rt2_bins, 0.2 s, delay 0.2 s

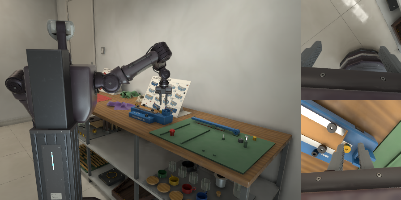R 392 -542 887, 1 0 -100, -23 -97 0, 26. L 554 185 648, 0 0 -100, 0 -100 0, 110. Base. Camera -956 -354 1237, 97 -7 -23, -7 -100 2

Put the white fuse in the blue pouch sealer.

0 99 103 129 128 128 131 196 128 128 128 128 128 128 0 128 128 128
